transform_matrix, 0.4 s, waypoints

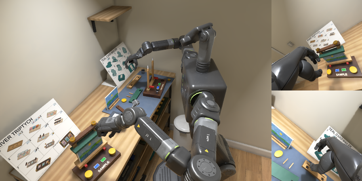R 420 -465 1088, 16 0 -99, 96 -25 15, 48, tips 15 16 124, 23 78 125, 6 79 125, -10 40 66, -21 39 59. L 456 290 1176, 26 -5 -96, -94 20 -26, 24, tips 15 -27 124, 24 -66 125, 6 -66 125, -10 -41 66, -22 -40 59. Base. Camera 228 873 1860, 10 -80 -59, -99 -8 -7
right matrix: 0.243 0.957 0.158 0.420 0.969 -0.246 0.000 -0.465 0.039 0.153 -0.987 1.088; gripper: 0.048; thumb: 0.015 0.016 0.124; index: 0.023 0.078 0.125; middle: 0.006 0.079 0.125; ring: -0.010 0.040 0.066; little: -0.021 0.039 0.059
left matrix: -0.211 -0.943 0.258 0.456 -0.978 0.205 -0.050 0.290 -0.006 -0.263 -0.965 1.176; gripper: 0.024; thumb: 0.015 -0.027 0.124; index: 0.024 -0.066 0.125; middle: 0.006 -0.066 0.125; ring: -0.010 -0.041 0.066; little: -0.022 -0.040 0.059
base: 0.000 0.000 0.000

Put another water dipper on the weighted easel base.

right matrix: 0.566 0.822 0.072 0.386 0.824 -0.566 -0.011 -0.616 0.032 0.065 -0.997 1.013; index: 0.023 0.077 0.125
left matrix: -0.211 -0.943 0.257 0.456 -0.978 0.204 -0.051 0.290 -0.004 -0.262 -0.965 1.177; ring: -0.010 -0.041 0.067; little: -0.021 -0.040 0.059
